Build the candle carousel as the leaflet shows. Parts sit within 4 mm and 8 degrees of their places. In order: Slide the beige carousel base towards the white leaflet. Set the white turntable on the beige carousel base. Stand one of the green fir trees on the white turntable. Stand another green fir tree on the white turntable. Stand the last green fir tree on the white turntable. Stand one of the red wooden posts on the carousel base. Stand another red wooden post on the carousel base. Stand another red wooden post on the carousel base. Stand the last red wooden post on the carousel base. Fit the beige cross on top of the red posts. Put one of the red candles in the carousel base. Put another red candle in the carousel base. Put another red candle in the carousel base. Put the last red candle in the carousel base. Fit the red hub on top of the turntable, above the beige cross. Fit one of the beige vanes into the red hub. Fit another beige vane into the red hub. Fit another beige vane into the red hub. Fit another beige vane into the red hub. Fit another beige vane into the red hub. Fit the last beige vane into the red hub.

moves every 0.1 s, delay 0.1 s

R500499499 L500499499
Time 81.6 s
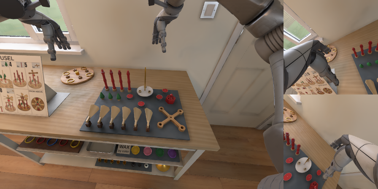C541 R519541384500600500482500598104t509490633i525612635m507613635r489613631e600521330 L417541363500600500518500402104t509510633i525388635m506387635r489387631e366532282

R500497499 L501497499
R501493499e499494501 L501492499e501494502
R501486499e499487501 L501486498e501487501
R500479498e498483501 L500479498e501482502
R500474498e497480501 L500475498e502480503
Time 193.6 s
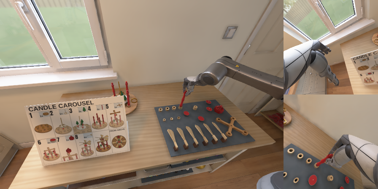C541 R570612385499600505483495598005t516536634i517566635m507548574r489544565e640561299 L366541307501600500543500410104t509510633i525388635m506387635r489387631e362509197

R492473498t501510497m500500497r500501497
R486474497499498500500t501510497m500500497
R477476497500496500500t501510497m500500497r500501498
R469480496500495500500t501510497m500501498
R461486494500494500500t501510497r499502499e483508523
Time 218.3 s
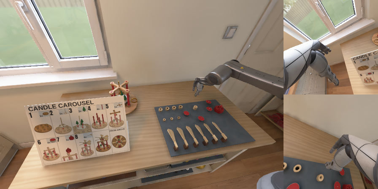C541 R592621397495600503511498599023t514524634i516578636m507547580r490543571e641560298 L366540307501600500543500410104t509510633i525388635m506387635r489387631e362509197

R551514498500502497500
R548518498500503498500
R540521499500503498500
R530521499500502498500
R518517499
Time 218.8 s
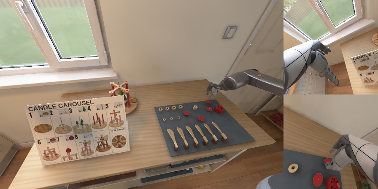C541 R621631397499600502516498599023t514524634i516578636m507547580r490543571e645560291 L366540307501600500543500410104t509510633i525388635m506387635r489387631e362509197

R508511499
hold
hold
hold
hold
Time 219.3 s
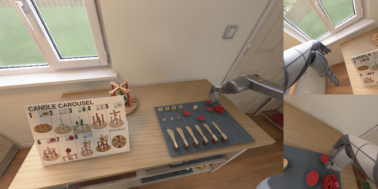C541 R626636397500600502517498599023t514524634i516578636m507547580r490543571e645562291 L366540307500600500543500410104t509510633i525388635m506387635r489387631e362509197

hold
R498499499
hold
hold
hold
R499501500t500497500i500503500
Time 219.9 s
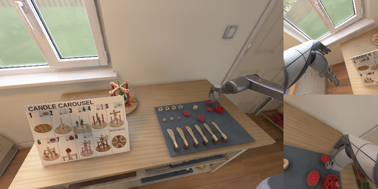C541 R626636397500600502517497599023t514524634i516578636m507547580r490543571e645562291 L366540307500600500543500410104t509510633i525388635m506387635r489387631e362509197

R499504500t499495500i500505500
R499509500
R500512500
R500513500
R499511500
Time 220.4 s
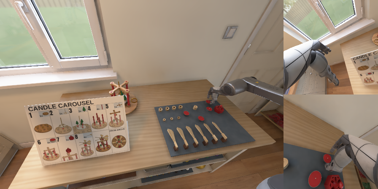C541 R626641398500600502517498598030t513519634i516583636m507547580r490543571e644565292 L366540307500600500543500410104t509510633i525388635m506387635r489387631e362509197

R500507499
R500503499
hold
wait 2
Rt501505500i500496500
Rt501506500i500495500
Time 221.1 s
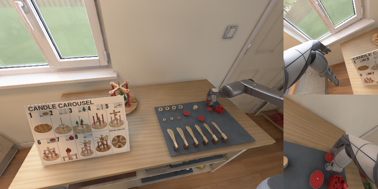C541 R625644398500600502517498599030t513519634i516583636m507547580r490543571e643567292 L366540307500600500543500410104t509510633i525388635m506387635r489387631e362509197

Ri500495500
Rt501504500i500495500
Rt501503500i500494500
Rt501503500i500497500
Ri500496499
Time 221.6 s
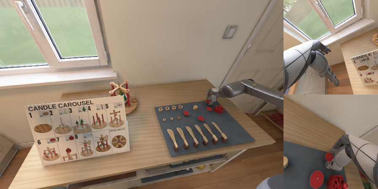C541 R625644398500600503517497599021t514525634i516576636m507547580r490543571e643567292 L366540307500600500543500410104t509510633i525388635m506387635r489387631e362509197

Rt501507498i501492498m500500497r500501497
R500497499t500508498i501491498r500500497
R500493499t501510498i501491498m500500496r500500497
R498486499t501509498m500500497r500500497
R494479499t501509498m500500497r500500497
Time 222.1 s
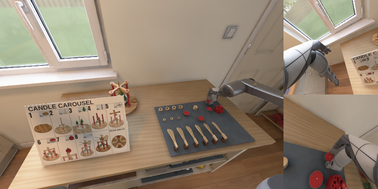C541 R625643398500600502517498599020t515526634i517575635m507547576r490544567e643566292 L366540307500600500543500410104t509510633i525388635m506387635r489387631e362509197

R483477499500498500500t501509498m500500497r500500497
R470479500500496500500t501509499m500500497r500501497
R458485500500496500500
R449491500500495500500t501509499m500500497r500501497
R445495500500494500500
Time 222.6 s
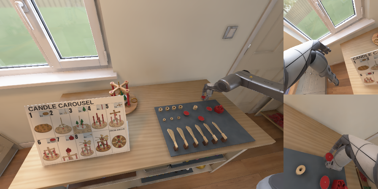C541 R610633398500600503512497599019t514526634i516575635m507547572r490545563e643562294 L366540307500600500543500410104t509510633i525388635m506387635r489387631e362509197

R444496499499494500500t501509498m500501497r499501498e487512519
R444496499499494500500e485515520
R444496499500494500500
R444496499500494500500
R444497499500494500500
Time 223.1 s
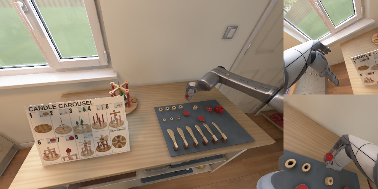C541 R580632398501600502501498600020t515526634i516575635m507548568r489546560e636568303 L366541307500600500543500410104t509510633i525388635m506387635r489387631e362509197

R444497500500494501500
R445497501500494501500
R445497502500494500500
R444497502500494500500
R444497502500494500500
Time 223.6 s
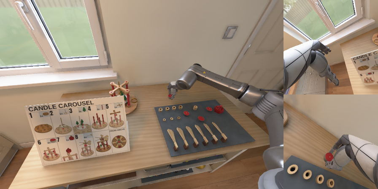C541 R549631398500600502489498599020t515526634i516575635m507548568r489546560e623574317 L366541307500600500543500410104t509510633i525388635m506387635r489387631e363509197

R445498502500494500500
R445498502501494501500e462511523
R445497502501494501500e461511521
R446498503500494500500e458508521
R446498503500494500500e457505519
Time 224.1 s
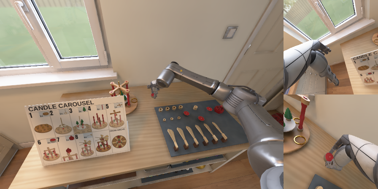C541 R518630399500600502478498598020t515526634i516575635m507548568r489546560e603579329 L366541307500600500543500410104t509510633i525388635m506387635r489387631e363509197

R446500502501494501500e456504517
R447504501501494501500t500509498m500501499r500501500e457505514
R454511499500494500500t500509498e460507510
R464516499500495500500t500509498e467510505
R477517499501497501500t500509498
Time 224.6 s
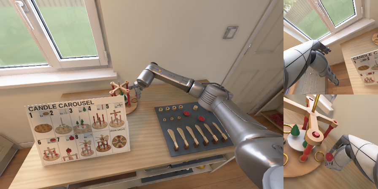C541 R490633400500600501467499595020t515526634i516575635m507549567r489547560e581581338 L366541307501600500543500410104t509510633i525388635m506387635r489387631e363509196

R488513498t500509498
R496507498t500509498
Rt500509498
Rt500509498
Rt500509498
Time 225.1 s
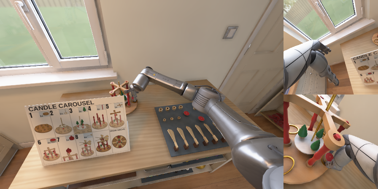C541 R485638400499600502466498594020t515526634i516575635m507549567r489547560e574585338 L366541307501600500543500410104t509510633i525388635m506387635r489387631e363509196

Rt500509498
Rt500509498
Rt500509498
R503499500t500509498
Rt500509498
Rt500509499
Rt500509499
Rt500509498
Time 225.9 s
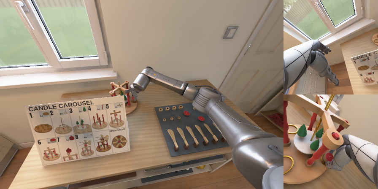C541 R486638400499600502466498594020t515526634i516575635m507549567r489547560e575585337 L366541307501600500543500410104t509510633i525388635m506387635r489387631e363509196

Rt500509498
R501500499500500499500t500509498
R501501498t500509498
R501502498500500499500t500509498
R501504498501500499500t500509498
